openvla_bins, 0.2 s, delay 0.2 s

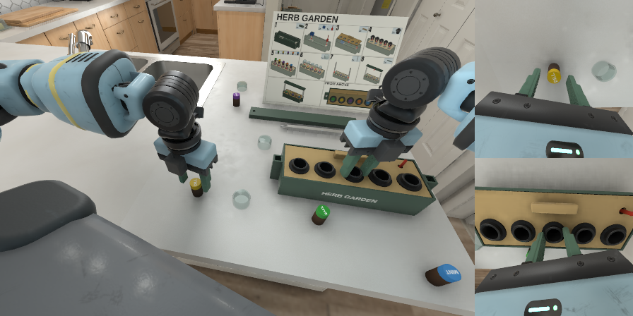R 257 26 443, -1 67 74, 100 -5 5, 34. L -98 54 466, 1 68 73, 91 30 -29, 52. Base. Head 26 47. Camera 1342, 0 -68 -73

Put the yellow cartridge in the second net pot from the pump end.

128 128 128 128 128 128 108 128 128 128 128 128 128 15 128 128 128 128 128
